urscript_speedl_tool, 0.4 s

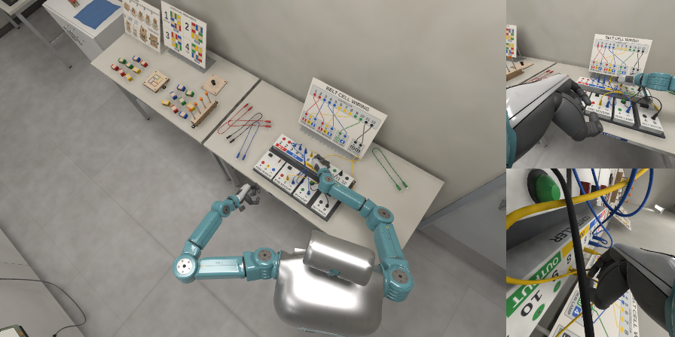R 197 1470 671, 54 53 66, -77 0 63, 0, tips 18 36 106, 19 54 108, 7 44 73. L -139 1324 428, 70 71 -5, -8 0 -100, 9, tips 18 -30 106, 18 -64 107, 6 -44 74. Base. Camera 2387, -12 91 39, 99 13 0

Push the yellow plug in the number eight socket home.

speedl(in_tool([0.011, -0.003, 0.008, -0.01, -0.01, 0.01]), a=5) # right
rq_move(255) # right
set_thumb([0.000, 0.003, 0.000]) # right
set_index([0.000, -0.004, -0.002]) # right
set_middle([0.000, 0.000, -0.009]) # right
speedl(in_tool([0.000, 0.000, 0.000, 0.00, 0.00, 0.00]), a=5) # left
rq_move(231) # left
set_thumb([0.000, 0.000, 0.000]) # left
set_index([0.000, 0.000, 0.000]) # left
set_middle([0.000, 0.000, 0.000]) # left
set_base([0.000, 0.000, 0.000])
